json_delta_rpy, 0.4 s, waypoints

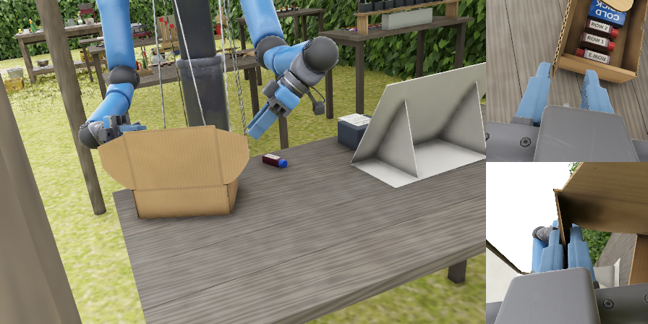R 560 -41 220, 55 82 18, 31 0 -95, 9. L 592 246 214, 8 -72 -69, -100 -10 -2, 36. Base. Camera 1539 328 536, -91 -11 -39, -8 99 -11

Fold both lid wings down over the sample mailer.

{"right": {"position": {"x": -7.7, "y": -0.3, "z": 24.1}, "rotation": {"roll": 0.6, "pitch": 27.3, "yaw": 0.1}, "grip": 0.39}, "left": {"position": {"x": -0.2, "y": 0.3, "z": 0.2}}, "base": {"forward": 0.1, "left": 0.1, "turn_left": 0.0}}
